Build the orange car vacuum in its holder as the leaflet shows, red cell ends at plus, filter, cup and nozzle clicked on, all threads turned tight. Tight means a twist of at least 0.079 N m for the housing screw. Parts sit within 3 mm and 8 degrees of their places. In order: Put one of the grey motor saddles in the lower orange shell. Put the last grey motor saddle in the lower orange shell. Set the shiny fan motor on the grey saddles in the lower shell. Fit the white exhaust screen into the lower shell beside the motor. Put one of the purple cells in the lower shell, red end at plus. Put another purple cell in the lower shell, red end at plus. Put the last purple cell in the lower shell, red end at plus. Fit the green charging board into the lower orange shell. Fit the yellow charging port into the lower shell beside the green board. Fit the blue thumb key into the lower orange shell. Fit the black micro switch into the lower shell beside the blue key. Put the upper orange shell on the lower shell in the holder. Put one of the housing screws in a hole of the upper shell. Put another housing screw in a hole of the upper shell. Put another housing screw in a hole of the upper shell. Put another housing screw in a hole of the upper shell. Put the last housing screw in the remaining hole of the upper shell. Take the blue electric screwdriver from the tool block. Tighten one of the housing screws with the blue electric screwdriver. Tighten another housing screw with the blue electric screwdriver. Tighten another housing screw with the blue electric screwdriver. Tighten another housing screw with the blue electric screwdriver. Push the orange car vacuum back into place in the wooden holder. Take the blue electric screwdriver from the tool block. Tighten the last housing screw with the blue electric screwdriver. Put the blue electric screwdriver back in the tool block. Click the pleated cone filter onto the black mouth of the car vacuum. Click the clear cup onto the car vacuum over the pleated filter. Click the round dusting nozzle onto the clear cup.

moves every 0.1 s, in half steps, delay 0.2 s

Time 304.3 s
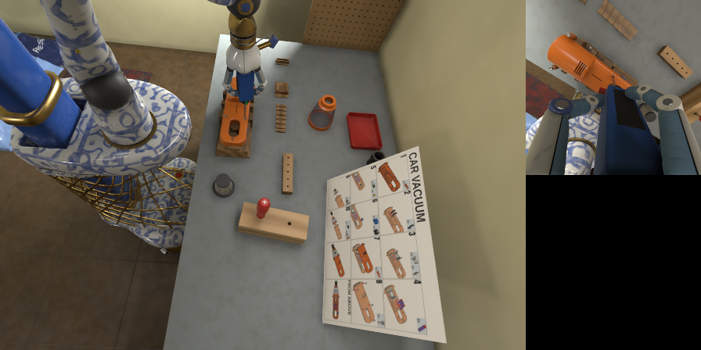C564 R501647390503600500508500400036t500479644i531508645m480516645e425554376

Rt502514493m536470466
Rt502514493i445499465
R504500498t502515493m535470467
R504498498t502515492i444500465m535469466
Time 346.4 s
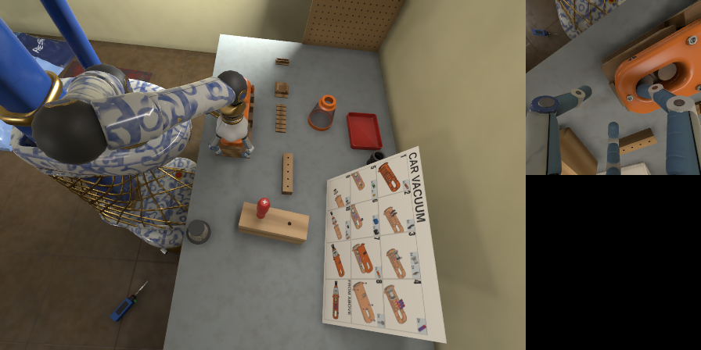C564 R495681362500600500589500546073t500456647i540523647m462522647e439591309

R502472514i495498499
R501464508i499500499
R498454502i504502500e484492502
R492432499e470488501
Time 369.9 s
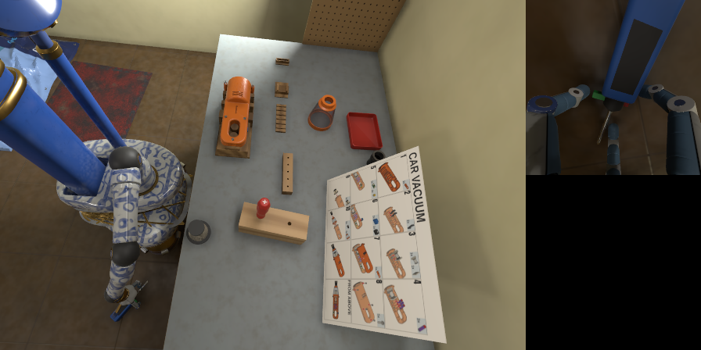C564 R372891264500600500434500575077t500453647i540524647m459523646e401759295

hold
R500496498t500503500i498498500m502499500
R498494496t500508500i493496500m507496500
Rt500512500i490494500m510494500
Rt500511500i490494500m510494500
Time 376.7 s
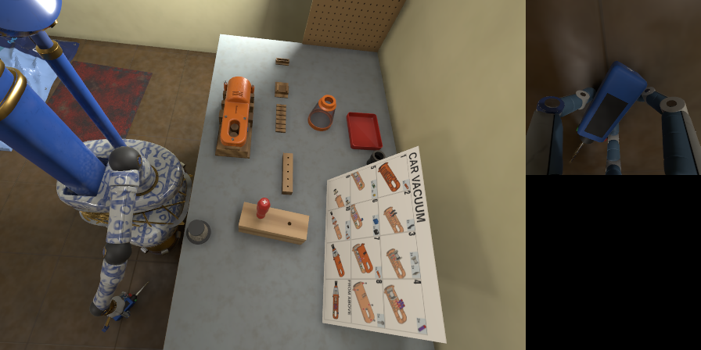C564 R360892251500600500421500562056t500463647i530518647m469518647e390769297

Rt500525490i474483487m526483487
Ri481484490m520484490
R500494500t500529489i485482492m515483492
R500488500t500527490i483484490m517484490
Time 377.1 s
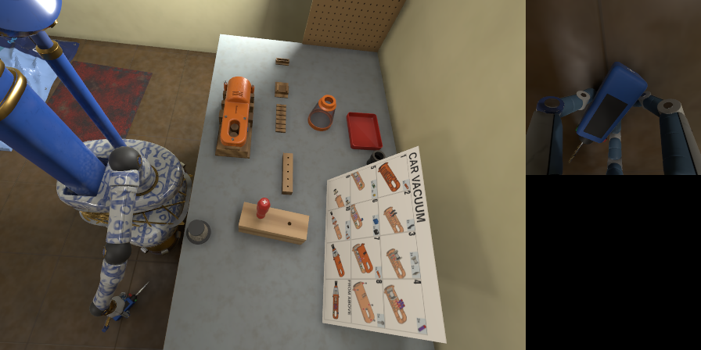C564 R360892251500600500421500562042t500464646i520517643m480516643e390769297

R502478500
R500470500
R500456500e517460486
R500450502i487484491e523456487
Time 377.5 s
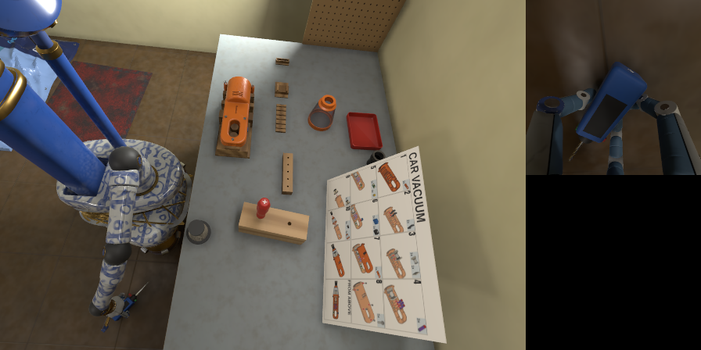C564 R360890251500600500421500562038t500464646i515516643m484516643e391766296

R500444500e517452486
R500444500
R502450500
R500462500
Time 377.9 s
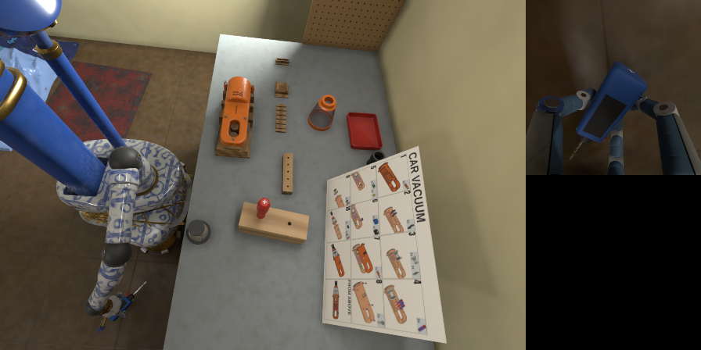C564 R360880251500600500421501562037t500464646i514516642m485516643e394756294

R500474500i488483491m513483490
R500486500
hold
hold
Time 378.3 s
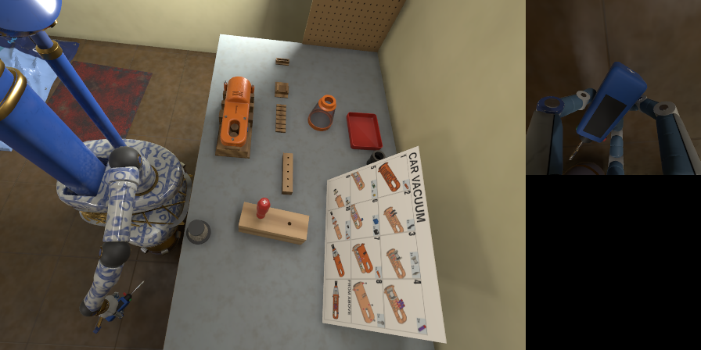C564 R360872251500600500421500562037t500464646i514516642m485516643e396748292

hold
R500496500
R500490500e500492500
R500484500i489482491m512482490e502488500
R500480500e500480500
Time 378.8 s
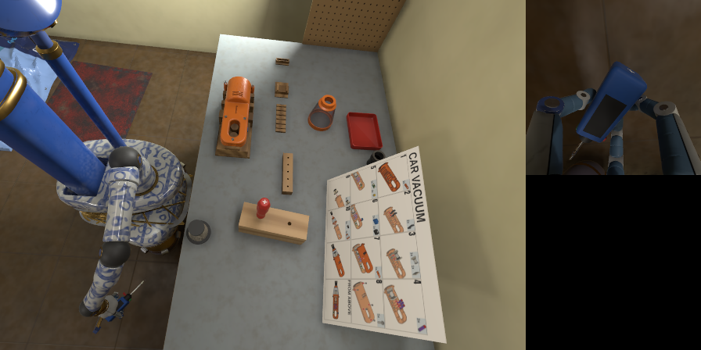C564 R360871251500600500421500562037t500464646i514516642m485516643e397748292

R500474500e498474500
R500464500e498468498
R500460500e498462500
R500456500e498456500
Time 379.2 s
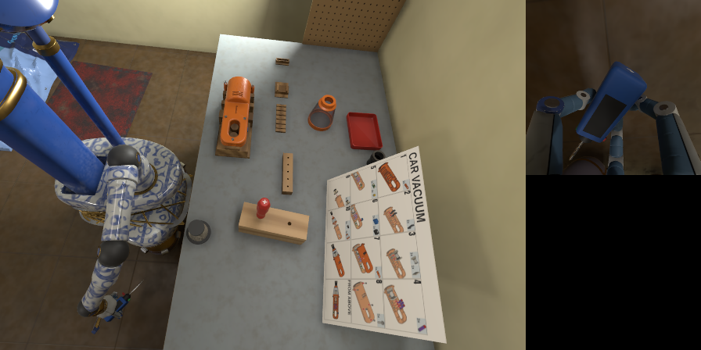C564 R360867251500600500421500562037t500464646i514516642m485516643e397744292

R500448500e500450500
R500444500i490481491e502446500
R500442500e502446500
R500448500e500450500
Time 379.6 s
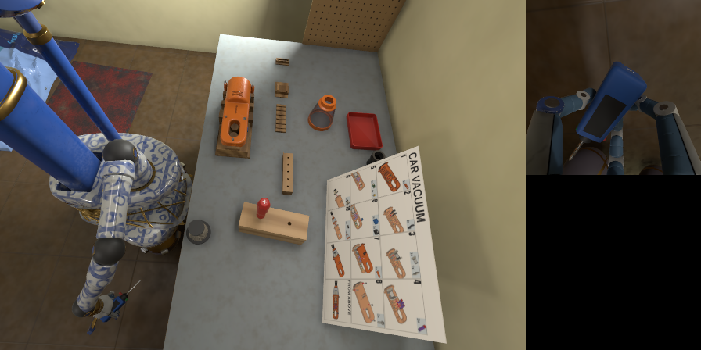C564 R360857251500600500421500562037t500464646i515516642m485516643e397734292

R500450500m511481491e500452500
R500454500i486485491m514485491e498456500
R500452500e500454500
R500454500e500454500
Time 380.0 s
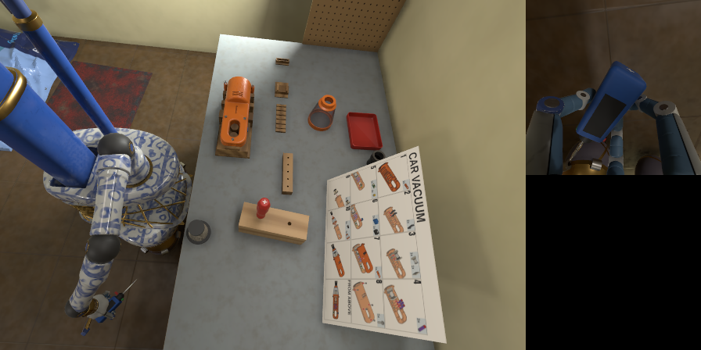C564 R360846251500600500421500562037t500464646i515516642m485516643e397723292

R500456500e498458500
R500456500e498458500
R500452500e500454500
R500452500e500452500
